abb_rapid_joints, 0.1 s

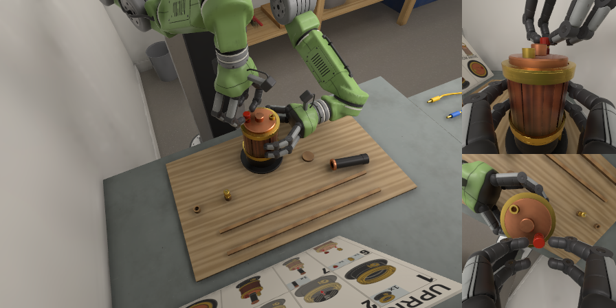R joints -22 -18 89 41 57 -145 137, 468 -39 175, 0 0 -100, 55 -84 0, 26, tips 18 -21 131, 18 21 131, -18 21 130, -18 -21 131. L joints 7 2 42 22 125 -118 15, 490 -1 100, 0 -100 -4, -100 0 0, 79, tips 18 45 146, 18 -50 147, -18 -50 146, -18 45 146. Torso joints 796. Base. Camera 880 -155 620, -58 10 -81, 35 93 -13
T_ROB_R: MoveAbsJ [-22.5,-18.0,88.5,40.8,57.2,-144.5,136.5], vmax, fine, tool0;
T_ROB_R: g_MoveTo 26.3;
T_ROB_R: Set_thumb [18.2,-21.2,130.7];
T_ROB_R: Set_index [18.4,21.1,130.6];
T_ROB_R: Set_middle [-18.4,21.1,130.3];
T_ROB_R: Set_ring [-18.4,-20.9,130.6];
T_ROB_L: MoveAbsJ [7.2,1.9,42.2,21.9,124.6,-118.1,15.4], vmax, fine, tool0;
T_ROB_L: g_MoveTo 79.0;
T_ROB_L: Set_thumb [18.4,45.4,146.4];
T_ROB_L: Set_index [18.4,-49.6,146.6];
T_ROB_L: Set_middle [-18.4,-49.7,146.4];
T_ROB_L: Set_ring [-18.4,45.4,146.3];
Set_torso [795.7];
Set_base [0.0,0.0,0.0];

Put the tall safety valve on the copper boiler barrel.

T_ROB_R: MoveAbsJ [-22.4,-18.2,89.7,40.4,58.1,-145.7,137.4], vmax, fine, tool0;
T_ROB_R: g_MoveTo 26.2;
T_ROB_R: Set_thumb [18.2,-21.1,130.8];
T_ROB_R: Set_index [18.4,21.0,130.1];
T_ROB_R: Set_middle [-18.4,21.2,130.2];
T_ROB_R: Set_ring [-18.4,-21.2,130.6];
T_ROB_L: MoveAbsJ [7.3,1.7,42.4,22.1,124.5,-118.0,15.5], vmax, fine, tool0;
T_ROB_L: g_MoveTo 64.1;
T_ROB_L: Set_thumb [18.4,14.3,140.4];
T_ROB_L: Set_index [18.4,-1.6,135.6];
T_ROB_L: Set_middle [-18.4,-0.7,135.3];
T_ROB_L: Set_ring [-18.4,-1.6,132.4];
